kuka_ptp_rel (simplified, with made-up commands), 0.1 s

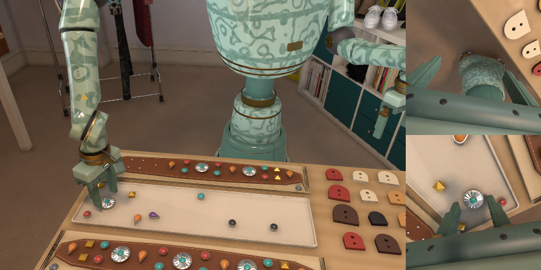R joints 44 79 -107 70 -76 31 -63, 208 -622 38, 0 -1 -100, 56 -83 0, 48. L joints 14 -4 -9 93 46 -131 57, 408 172 101, 0 0 -100, 0 -100 0, 110. Torso joints 447. Base. Camera 845 -683 628, -73 39 -57, 48 88 -1

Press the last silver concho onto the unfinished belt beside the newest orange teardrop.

R: PTP_REL {A1 -0.71, A2 -0.83, A3 0.16, A4 -0.90, A5 0.91, A6 -0.47, A7 -0.44}
